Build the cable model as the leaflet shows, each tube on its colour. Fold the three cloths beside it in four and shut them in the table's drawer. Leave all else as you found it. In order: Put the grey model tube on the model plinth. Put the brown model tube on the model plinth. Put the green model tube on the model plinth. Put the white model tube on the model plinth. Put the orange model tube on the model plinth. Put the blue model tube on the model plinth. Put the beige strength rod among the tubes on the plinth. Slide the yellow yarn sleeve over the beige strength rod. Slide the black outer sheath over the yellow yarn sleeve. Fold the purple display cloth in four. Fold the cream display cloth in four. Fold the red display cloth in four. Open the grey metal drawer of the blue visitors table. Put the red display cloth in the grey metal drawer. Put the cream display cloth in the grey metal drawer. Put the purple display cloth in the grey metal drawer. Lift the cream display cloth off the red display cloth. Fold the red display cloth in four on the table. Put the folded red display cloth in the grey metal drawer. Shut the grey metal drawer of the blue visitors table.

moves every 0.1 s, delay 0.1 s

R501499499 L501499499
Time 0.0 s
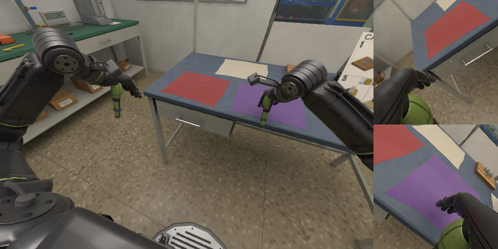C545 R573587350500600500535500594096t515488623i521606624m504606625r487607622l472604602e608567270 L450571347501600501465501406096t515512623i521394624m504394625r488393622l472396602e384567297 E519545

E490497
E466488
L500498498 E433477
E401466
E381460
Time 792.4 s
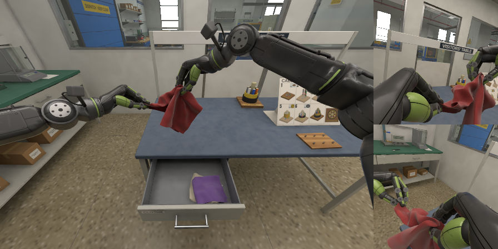C536 R496545359456589490445482581000t515543622i521558625m504558625r487553621l472555609e587531299 L466553357582552524495549413000t512458624i519451625m502450626r487453622l472451610e376535267 E500536

R504493497509500499500 L504483499508502511500
R504493497509499499500 L504483499508502511500
R504494498510499498500 L504482500508501511500
R504494498510500498500 L504483500508501511500
R504494498509500499500 L505483499508502511500
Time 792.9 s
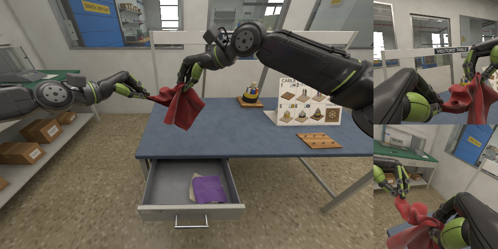C536 R498542359459591505443470577000t515543622i521558625m504558625r487553621l472555609e591529296 L467545357571563531482559421000t512458624i519451625m502450626r487453622l472451610e379525266 E500536

R504494498509500498500 L505484499508502510500
R504494498509500498500 L504484500508501511500
R504494498509500498500e505494494 L504483499508501511500e507488499
R504493498509500499500 L504483499508501511500e506490499
R504493497509500499500 L504484499508501511500e506490499
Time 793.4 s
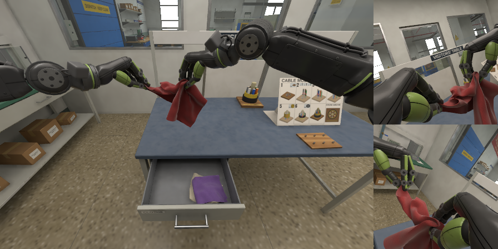C536 R499539360462590521442459571000t515543622i521558625m504558625r487553621l472555609e594527293 L468537358558571539467565431000t511458624i519451625m502450626r487453622l472451610e383518265 E500536

R504494497509500498500 L504483499508502510500e507489499
R503495498508500498500 L504485499507502509500e506491499
R502495498507500499500 L503487499507501509500e505493500
R502496498506500499500 L502490499506501507500
R503496498505500499500 L502491499505501506500
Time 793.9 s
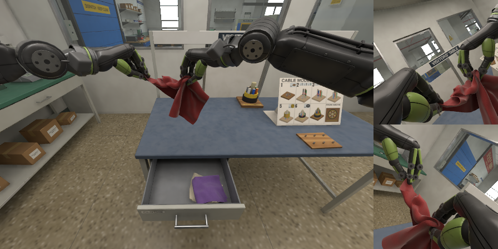C536 R501536360464587533441451564000t515543622i521558625m504558625r487553621l472555609e596525291 L469530358548574548455567441000t511458624i519451625m502450626r487453622l472451610e385514264 E500536

R502497499503500499500 L502493499503500504500
R501497499502500500500l500499500 L502494499502500503500e501500502
R501498498502500500500
hold
hold
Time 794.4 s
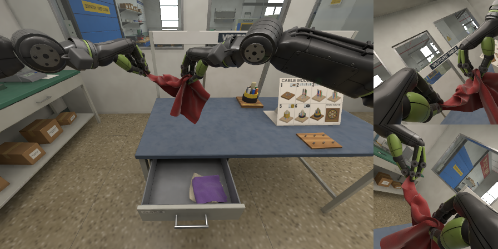C536 R501536360465586537440449562000t515543622i521558625m504558625r487553621l472554609e597525290 L469528359544574550452567444000t511458624i519451625m502450626r487453622l472451610e386513265 E500536

hold
R501499499
hold
hold
hold
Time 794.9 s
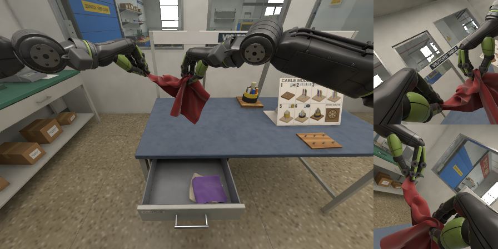C536 R501536360465586537440449562000t515543622i521558625m504558625r487553621l472554609e597525290 L469528359544574550452567444000t511458624i519451625m502450626r487453622l472451610e386513265 E500536

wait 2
Rt502513495i499490497m500496498r500501500l500502500
Rt501501499i500499499m500502499r500508501l499507501
Rt500486502i500509500m500509500r501511500l500513500
Rt500481502i500512500m500511500r501515500l501514500
Rt500481502i500512501r500511500l501511499
Rt500490501
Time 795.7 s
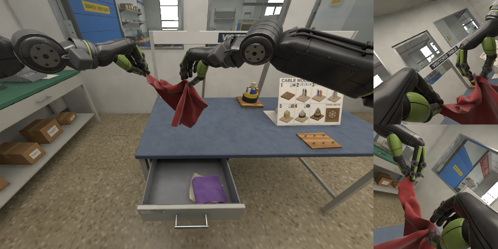C536 R501536360465586537440449562027t515527624i521568625m504569625r488568622l473569609e597525290 L469528359544574550452567444000t511458624i519451625m502450626r487453622l472451610e386513265 E500536

Rt500497500i500502500l500503500
hold
R503499498
R507499497500501500500
R513499496500502500500
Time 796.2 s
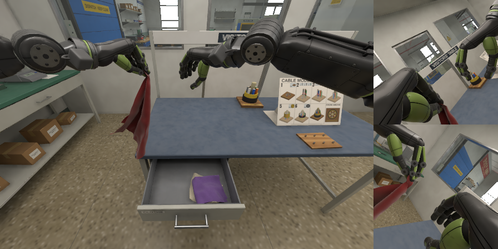C536 R502536359465586537441449563032t515524624i521570625m504570625r487570622l472573609e598526290 L469528359544574550452567444000t511458624i519451625m502450626r487453622l472451610e386513265 E500536

R519499496500503500500
R523501494499504500500
R527505493499505500500
R525508493497506503500
R518509495494507508500e515506489
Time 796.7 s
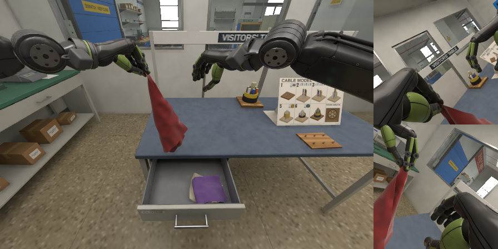C536 R513537357467586538446450567032t515524624i521570625m504570625r487570622l472573609e604527285 L469528359544574550452567444000t511458624i519451625m502450626r487453622l472451610e386513265 E500536

R512510497493507511500
R509511497493507512500
R508514497492507512500
R508514497492507511500
R508514497492507511500
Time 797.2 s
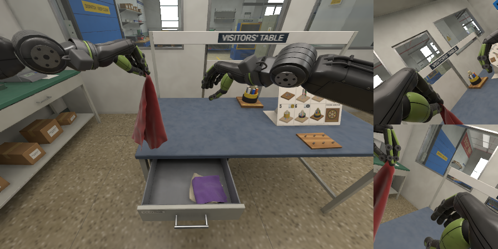C536 R519545355453583532468451581032t515524624i521570625m504570625r487570622l472573609e612534280 L469529359544574550452567444000t511458624i519451625m502450626r487453622l472451610e386513265 E500536

R507514496493507512500
R507514496493507512500
R508515496492507512500
R507515497492507511500
R507515497493507511500
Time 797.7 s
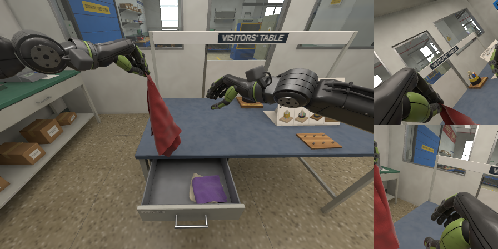C536 R522553354439575528490458590032t515524624i521570625m504570625r487570622l472573609e617541277 L469529359544574550452567444000t511458624i519451625m502450626r487453622l472451610e386513265 E500536

R507515496493507512500
R507515496493507512500
R507515496492507512500e506510493
R507515496492507511500
R507515496493507511500
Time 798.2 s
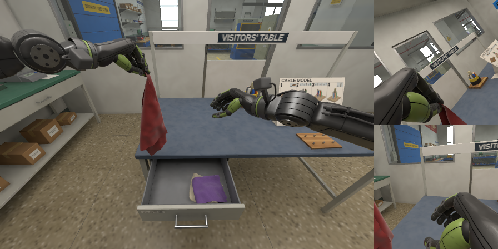C536 R526561353428564527510471595032t515524624i521570625m504570625r487570622l472573609e621548273 L469528359544574550452567444000t511458624i519451625m502450626r487453622l472451610e385513265 E500536

R507515496493507512500
R507515496492507512500
R507515496492508512500
R506514496493507511500
R506513497494506510500
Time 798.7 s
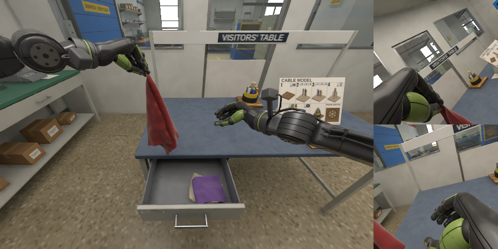C536 R529569351419550530528488595032t515524624i521570625m504570625r487570622l472573609e623555269 L469528359544574550452567444000t511458624i519451625m502450626r487453622l472451610e385513265 E500536

R504510497495505508500
R503509497496504506500
R503506498497503505500
R503505498497502504500
R501502498498501503500
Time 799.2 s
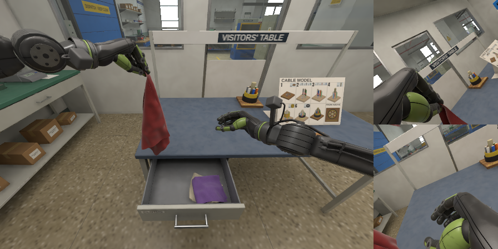C536 R531573351416543532535499594032t515524624i521570625m504570625r487570622l472573609e624559267 L469528359544574550452567444000t511458624i519451625m502450626r487453622l472451610e385513265 E500536

hold
R500499499
hold
hold
hold
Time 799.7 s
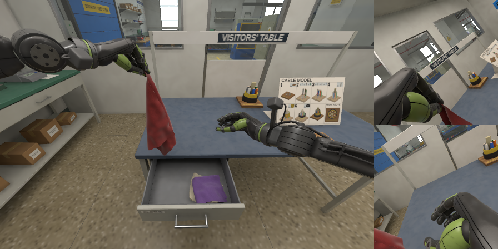C536 R531573350415542532535500594032t515524624i521570625m504570625r487570622l472573609e625559267 L469528359544574550452567444000t511458624i519451625m502450626r487453622l472451610e386513265 E500536

hold
R499499499
R498499499
hold
hold
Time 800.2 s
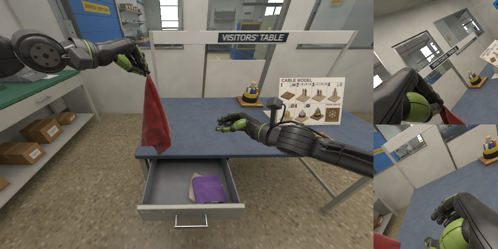C536 R531573350415542532535500594032t515524624i521570625m504570625r487570622l472573609e624559267 L469528359544574550452567444000t511458624i519451625m502450626r487453622l472451610e386513265 E500536

hold
hold
hold
hold
hold
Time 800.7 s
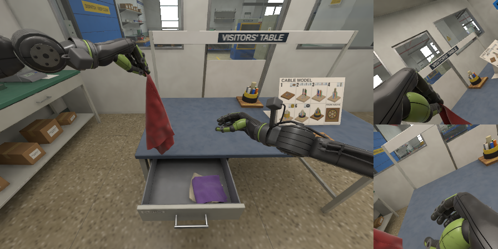C536 R531573350415542532535500594032t515524624i521570625m504570625r487570622l472573609e624559268 L469528359544574550452567444000t511458624i519451625m502450626r487453622l472451610e385513265 E500536

hold
hold
hold
hold
hold
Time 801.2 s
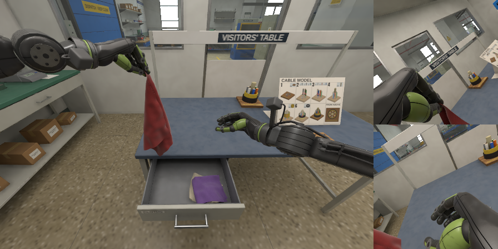C536 R531573350415542532535500594032t515524624i521570625m504570625r487570622l472573609e624559267 L469528359544574550452567444000t511458624i519451625m502450626r487453622l472451610e385513265 E500536

hold
hold
hold
hold
hold
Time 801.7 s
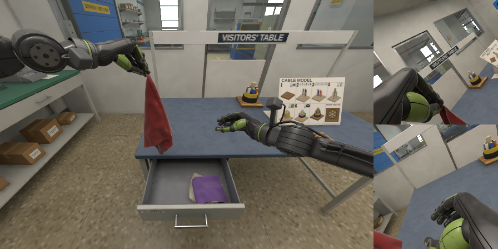C536 R531573350415542532535500594032t515524624i521570625m504570625r487570622l472573609e624559267 L469528359544574550452567444000t511458624i519451625m502450626r487453622l472451610e385513265 E500536

hold
hold
hold
hold
hold
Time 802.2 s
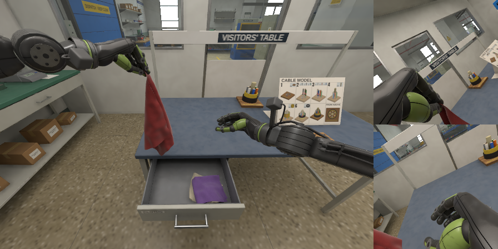C536 R531573350415542532535500594032t515524624i521570625m504570625r487570622l472573609e624559267 L469528359544574550452567444000t511458624i519451625m502450626r487453622l472451610e385513265 E500536

hold
hold
hold
hold
hold
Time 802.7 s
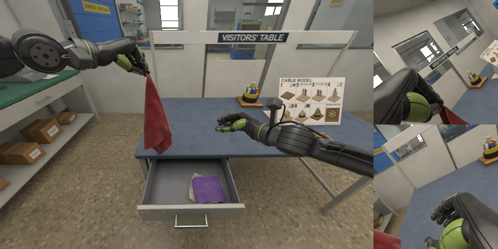C536 R531573350415542532535500594032t515524624i521570625m504570625r487570622l472573609e624559267 L469528359544574550452567444000t511458624i519451625m502450626r487453622l472451610e385513265 E500536

hold
hold
hold
hold
hold
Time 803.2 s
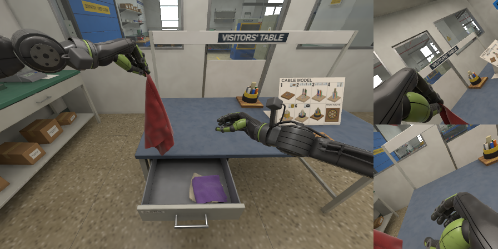C536 R531573350415542532535500594032t515524624i521570625m504570625r487570622l472573609e624559267 L469528359544574550452567444000t511458624i519451625m502450626r487453622l472451610e385513265 E500536

hold
hold
hold
hold
hold
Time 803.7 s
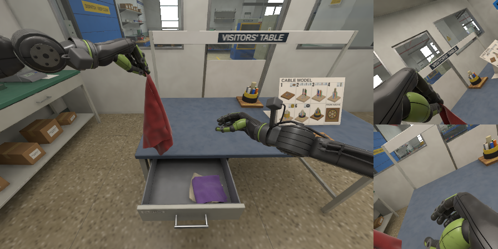C536 R531573350415542532535500594032t515524624i521570625m504570625r487570622l472573609e624559267 L469528359544574550452567444000t511458624i519451625m502450626r487453622l472451610e385513265 E500536

hold
hold
hold
hold
hold
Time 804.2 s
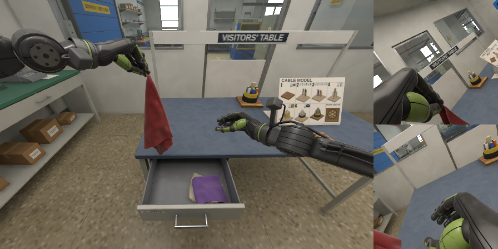C536 R531573350415542532535500594032t515524624i521570625m504570625r487570622l472573609e624559267 L469528359544574550452567444000t511458624i519451625m502450626r487453622l472451610e385513265 E500536

hold
hold
hold
hold
hold
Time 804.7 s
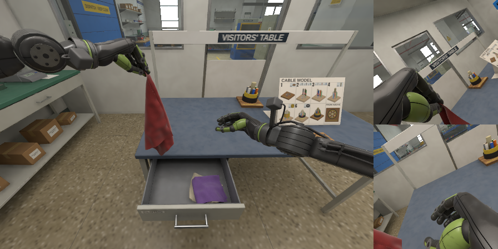C536 R531573350415542532535500594032t515524624i521570625m504570625r487570622l472573609e624559267 L469528359544574550452567444000t511458624i519451625m502450626r487453622l472451610e385513265 E500536

hold
hold
hold
hold
hold
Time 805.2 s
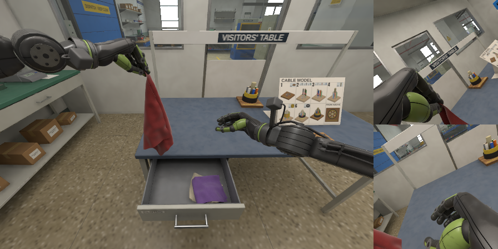C536 R531573350415542532535500594032t515524624i521570625m504570625r487570622l472573609e624559267 L469528359544574550452567444000t511458624i519451625m502450626r487453622l472451610e385513265 E500536

hold
hold
hold
hold
hold
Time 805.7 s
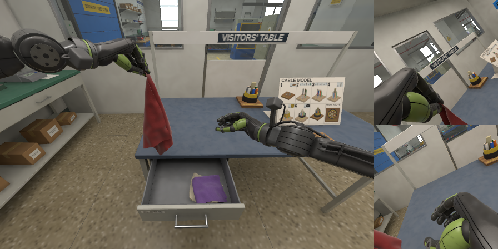C536 R531573350415542532535500594032t515524624i521570625m504570625r487570622l472573609e624559267 L469528359544574550452567444000t511458624i519451625m502450626r487453622l472451610e385513265 E500536

hold
hold
hold
hold
hold
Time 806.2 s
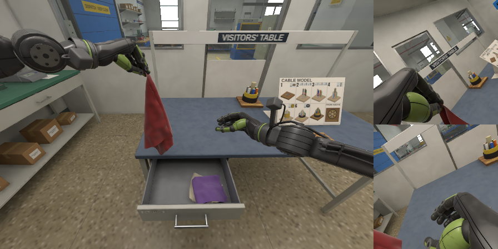C536 R531573350415542532535500594032t515524624i521570625m504570625r487570622l472573609e624559267 L469528359544574550452567444000t511458624i519451625m502450626r487453622l472451610e385513265 E500536

hold
hold
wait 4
R497501500500499500500
R493503500500497501500
R488505501501495502500
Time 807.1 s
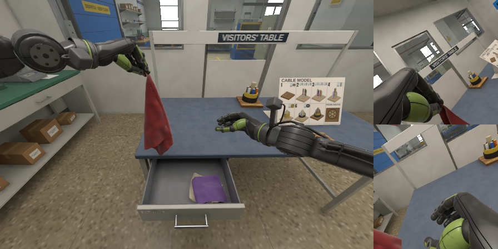C536 R530574351415542531534500594032t515524624i521570625m504570625r487570622l472573609e624560269 L469528359544574550452567444000t511458624i519451625m502450626r487453622l472451610e385513265 E500536

R484507503501493503500t500501500i500499500
R479510504500491504500
R476512505500489505500e490505516
R475512504501488505500e487505518
R475511504501489505500l500499500e487504518
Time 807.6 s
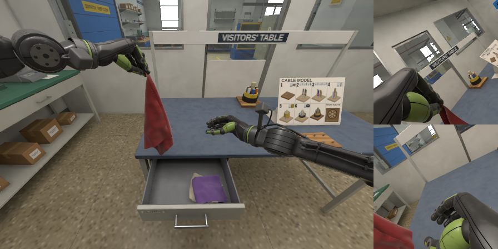C536 R519579353408535517518501598030t515524624i521569625m504570625r487570622l472573609e619563276 L469528359544574550452567444000t511458624i519451625m502450626r487453622l472451610e386513265 E500536

R475512504501489504500t500504500i500497500m500499500
R475512504501489504500t500499500i501500500m500501500
R475512504501489505500t500499500m500499500
R476510503501490504500i500501500
R477508501500494502500
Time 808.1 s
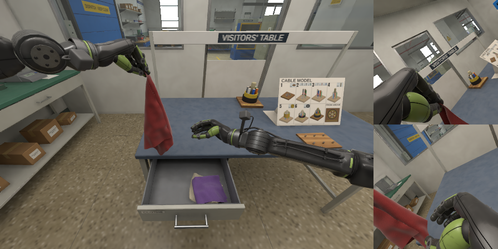C536 R505586355404527497497500600030t515524624i521569625m504570625r487570622l472572609e610564287 L469529359544574550452567444000t511458624i519451625m502450626r487453622l472451610e386513265 E500536

R479506500
R481505498500500500500
R485503498
R489502498
R492501498
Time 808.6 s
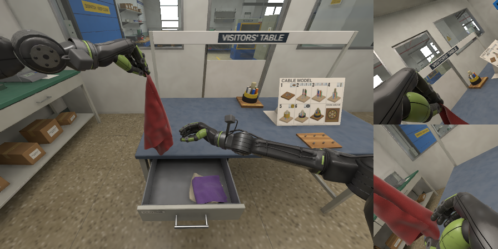C536 R495589355404526494493500600030t515524624i521569625m504569625r487570622l472572609e605570291 L469529359544574550452567444000t511458624i519451625m502450626r487453622l472451610e386513265 E500536

hold
R499499499
R500499499
hold
hold
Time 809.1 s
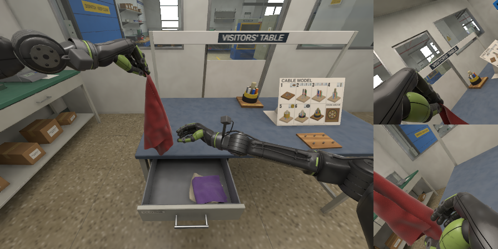C536 R493590355404526494494500600030t515524624i521569625m504569625r487570622l472572609e604572291 L469529359544574550452567444000t511458624i519451625m502450626r487453622l472451610e386513265 E500536

R499499499
R498499500
R497499500
R495500500
R493500500
